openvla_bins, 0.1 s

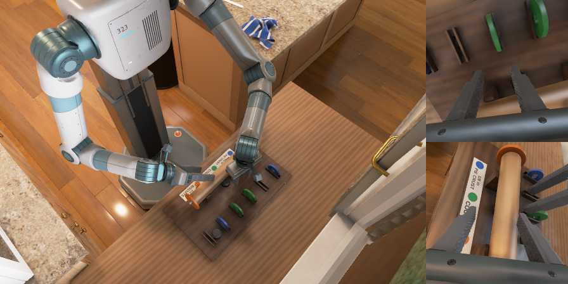R -32 123 1246, 72 10 68, 63 30 -71, 72. L 111 145 1261, 1 48 88, -81 52 -28, 48. Base. Camera 1248, -1 -49 -87

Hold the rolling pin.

136 129 132 128 128 128 144 128 128 128 128 128 128 95 128 128 128
